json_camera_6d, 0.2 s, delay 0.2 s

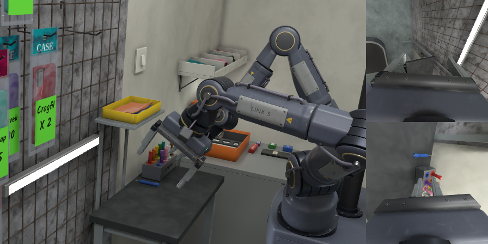R -24 110 1737, -73 55 41, -65 -73 -20, 23. L -49 101 1151, -54 72 44, -77 -63 11, 110. Base. Camera 713, 10 -95 -28
{"right": {"position": [-0.024, 0.110, 1.737], "rotation": [-0.187, 0.412, -0.892, -0.655, -0.729, -0.199], "gripper": 0.023}, "left": {"position": [-0.049, 0.101, 1.151], "rotation": [-0.355, 0.276, -0.893, -0.766, -0.634, 0.109], "gripper": 0.110}, "base": [0.000, 0.000, 0.000]}

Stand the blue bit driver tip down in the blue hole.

{"right": {"position": [-0.029, 0.118, 1.730], "rotation": [0.006, 0.600, -0.800, -0.680, -0.584, -0.444], "gripper": 0.023}, "left": {"position": [-0.049, 0.101, 1.151], "rotation": [-0.355, 0.274, -0.894, -0.765, -0.635, 0.109], "gripper": 0.110}, "base": [0.000, 0.000, 0.000]}
